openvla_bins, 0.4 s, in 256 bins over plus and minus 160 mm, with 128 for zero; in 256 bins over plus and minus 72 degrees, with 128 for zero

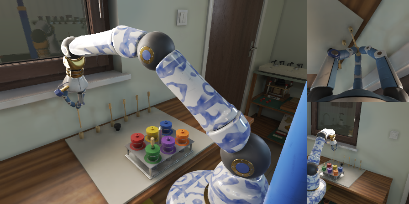R -321 9 790, -20 77 61, -63 -57 52, 7, tips 0 -11 145, 10 6 145, -10 6 145. Base. Camera 522, 0 -91 -42

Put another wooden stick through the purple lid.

188 106 93 127 122 125 40 128 128 128 128 128 128 128 128 128 128 128 128
